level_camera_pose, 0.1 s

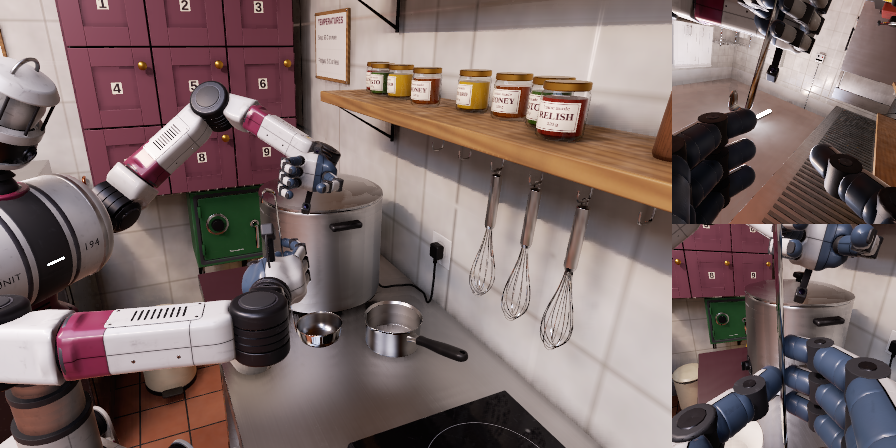R -90 340 693, 0 9 100, 99 -13 1, 0, tips 0 -9 144, 23 7 147, 0 7 146, -23 5 146. L -53 240 789, -8 -6 -99, 98 16 -9, 38, tips 0 28 144, 23 -28 146, 0 -28 146, -23 -28 146. Camera 675, 0 37 93, 100 0 0
R477585423500509600599487501000t500500500i500500500m500500500r500500500 L487560447492494401598516491038t500500500i500500500m500500500r500500500

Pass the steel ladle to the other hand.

R481578424505507600600502495000t500519490i500483491m500490496r500487494 L487560447492494401598516491040t500502500i500500501m500500501r500500501
